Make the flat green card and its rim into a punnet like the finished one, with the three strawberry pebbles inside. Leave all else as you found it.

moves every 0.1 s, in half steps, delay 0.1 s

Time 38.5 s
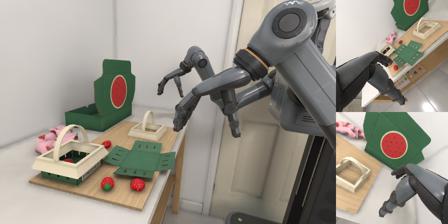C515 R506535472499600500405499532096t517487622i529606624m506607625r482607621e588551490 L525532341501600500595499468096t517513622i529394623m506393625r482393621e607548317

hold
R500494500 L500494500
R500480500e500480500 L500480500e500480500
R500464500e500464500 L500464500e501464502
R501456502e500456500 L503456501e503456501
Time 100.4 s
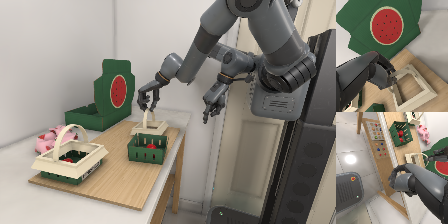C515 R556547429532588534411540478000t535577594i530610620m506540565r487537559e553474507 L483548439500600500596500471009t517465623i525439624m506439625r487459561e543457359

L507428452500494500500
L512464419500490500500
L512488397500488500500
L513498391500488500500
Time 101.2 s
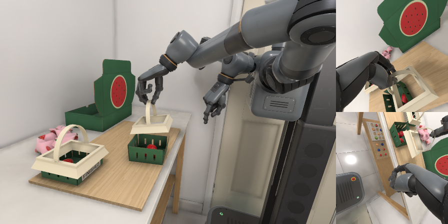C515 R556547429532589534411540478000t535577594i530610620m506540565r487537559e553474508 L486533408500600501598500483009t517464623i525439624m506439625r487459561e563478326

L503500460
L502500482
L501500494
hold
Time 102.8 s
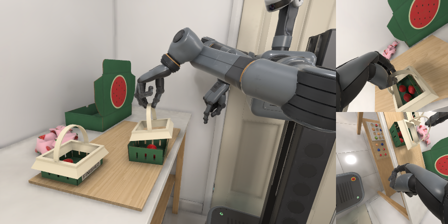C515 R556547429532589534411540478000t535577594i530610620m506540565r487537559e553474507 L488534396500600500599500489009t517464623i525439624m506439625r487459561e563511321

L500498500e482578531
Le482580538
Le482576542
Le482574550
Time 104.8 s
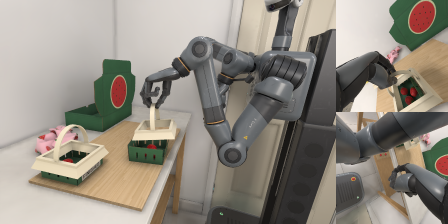C515 R556547429532588534411540478000t535577594i530610620m506540565r487537559e553474507 L492534396485599501598515485008t517464623i525439624m506440624r487459561e560568389

L497500481500502507500e507500562
L495500474501502509500e507496577
L495502474499500510500e506492572
L496506479498500508500e507492562
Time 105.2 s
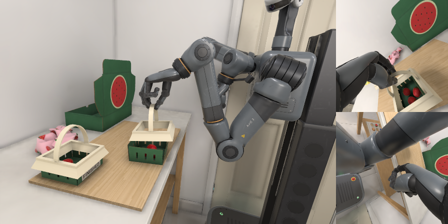C515 R556547429532588534411540478000t535577594i530610620m506540565r487537559e553474507 L491534392481598502597519484008t517465624i525439624m506441624r487459561e561568400

L496508483499500506500t501496499m500501499e507490548
L498504489499500503500e506494527
Le502498511
hold
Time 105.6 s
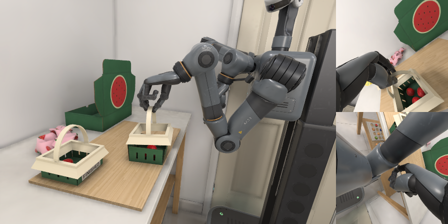C515 R556547429532589534411540478000t535577594i530610620m506540565r487537559e553474507 L490535389477597502596523484007t517464624i525439624m506441624r487459561e562566410

hold
R490492514503504501500 L494500499e496502491
R481486529504508500500 L489500498499500498500e491504479
R475482535504512500500 L488500496e491504475
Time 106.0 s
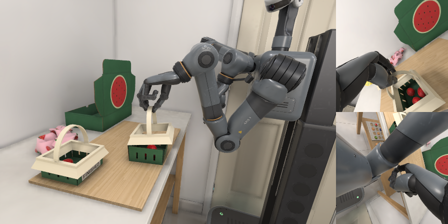C515 R555546430532588535411540479000t535577594i530610620m506540565r487537559e553474508 L489535388476597501596524484007t517463624i525439624m506441624r487459561e562566410

R475482538506512501500 L491500497e493502478
R478484533506510501500 L494500499502500499500e497502488
R484488523503508501500
R492494513
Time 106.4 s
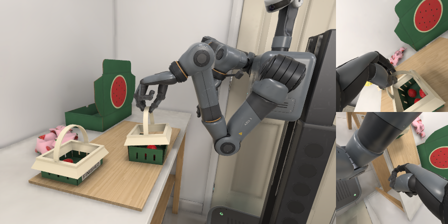C515 R550543438535587535409541488000t535577594i530610620m506540565r487537559e555472514 L487535388478597501596522484007t517463624i525439624m506441624r487459561e560567405

hold
R500500500
hold
R500500500 L500500500
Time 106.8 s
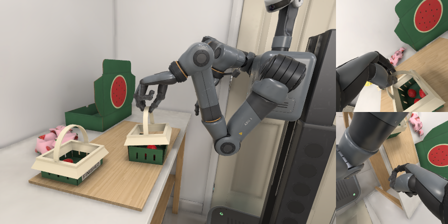C515 R549542439535587534409541490000t535577594i530610620m506540565r487537559e556472516 L487535388478597502596522484007t517463624i525439624m506441624r487459561e560567405

L498508501t499497499i500502500m500501500
L494516502499500498500e516510485
L496520500e521512477
L498522501499500498500e522512479
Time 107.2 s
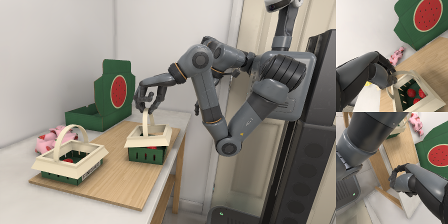C515 R549542439535587534409541490000t535577594i530610620m506540565r487537559e556472516 L486537388478598501596522484007t517463623i525440624m506440624r487459561e562567404

L503522501501500497500e521512481
L504520502501500497500e519510481
L509518503500500496500e515508483
L514516503499500491500e511506481
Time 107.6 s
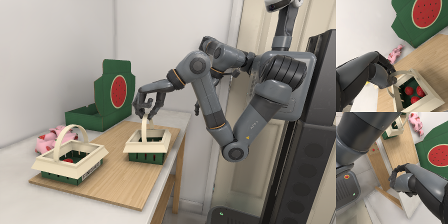C515 R549542439535587534409541490000t535577594i530610620m506540565r487537559e556472516 L487542388480598501597520484007t516463623i525440625m506440624r487459561e567570400

L515514505501500490500e509504480
L515512505501500490500e508504483
hold
L503502501t501498500
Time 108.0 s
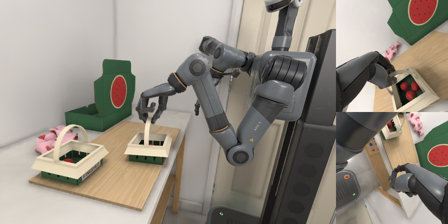C515 R549542439535587534409541490000t535577594i530610620m506540565r487537559e556472516 L490545389486599501598514484006t516463623i525440624m506441624r487459561e569571396

hold
hold
Lt501497499i500502499m500502499
Lt500499500i500501500m500501500
Lt499500500i500500501m500500501
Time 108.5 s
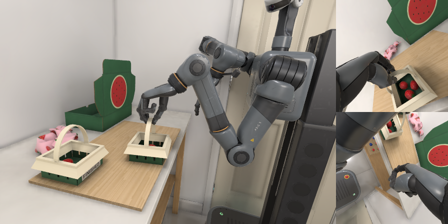C515 R549542439535587534409541490000t535577594i530610620m506540565r487537559e556472516 L490546389487599501598513484005t517462623i525440624m506441624r487459561e569571395

Lt500501500i500499500m500499500
Lt500502500i500498500m500498500
Lt500503500i500497500m500497500
Lt500503500i500497500m500496500
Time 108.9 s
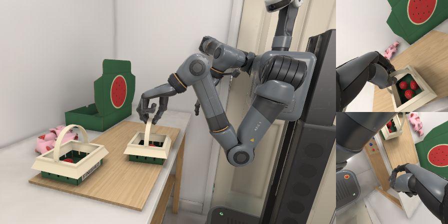C515 R549542439535587534409541490000t535577594i530610620m506540565r487537559e556472516 L490546389487599501598513484008t516464624i525439625m506440624r487459561e569571396

Lt500509500i501492500m500492500r500501502
Lt501509500i501494500r500501504
Lm500496500r500501504
Lr500500503
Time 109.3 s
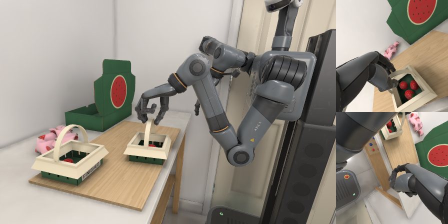C515 R549542439535587534409541490000t535577594i530610620m506540565r487537559e556472516 L490546389487599501598513484025t517473624i525432625m506432624r487460564e569571396

Lr500500502
hold
L499490498498500501500t500504500i500496500m500496500e493500490
L496472498499500506500t500510500i501491500m500490500e482496471
L491452489501500509500t500515500i501486500m500485500e469494456
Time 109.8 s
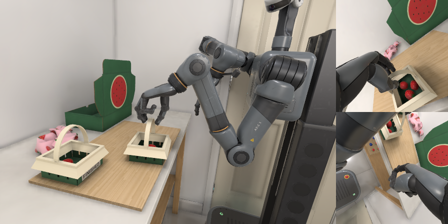C515 R549542439535587534409541490000t535577594i530610620m506540565r487537559e556472516 L490545389487599501598513484028t517475624i526430625m506431624r487460566e569571395

L484438475503500515500e463486438
L477438460502500518500m500494500e466484429
L472448449500502519500e472484442
L471458447501502516500e477486468
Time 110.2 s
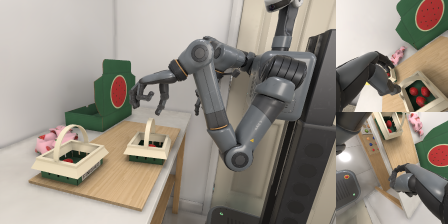C515 R549542439535587534409541490000t535577594i530610620m506540565r487537559e556472516 L486533384477597501596523484056t517489624i527417625m506417624r487460566e561569382

L474468457501500513500
L482480469502498511500
L493490485
hold
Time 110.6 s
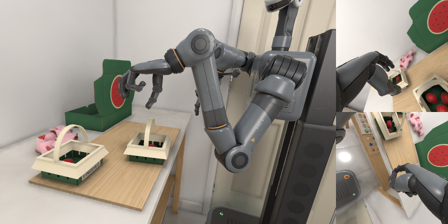C515 R549542439535587534409541490000t535577594i530610620m506540565r487537559e556472516 L480526374468595503593532484057t517490624i527417625m506417624r487460566e557566378

L500500500498500501500
hold
hold
hold
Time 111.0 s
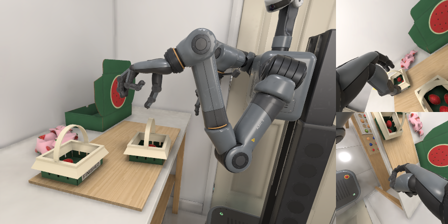C515 R549542439535587534409541490000t535577594i530610620m506540565r487537559e556472516 L480525374467594502593533484057t517490624i527417625m506417624r487460566e557566377

hold
hold
hold
hold
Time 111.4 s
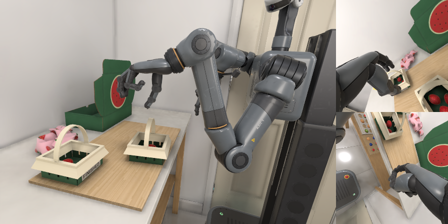C515 R549542439535587534409541490000t535577594i530610620m506540565r487537559e556472516 L480525374467594502593533484057t517490624i527417625m506417624r487460566e557566377

hold
hold
hold
hold
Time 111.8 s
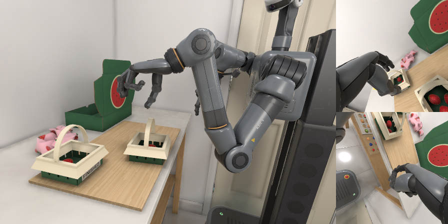C515 R549542439535587534409541490000t535577594i530610620m506540565r487537559e556472516 L480525374467594502593533484057t517490624i527417625m506417624r487460566e557566377

done
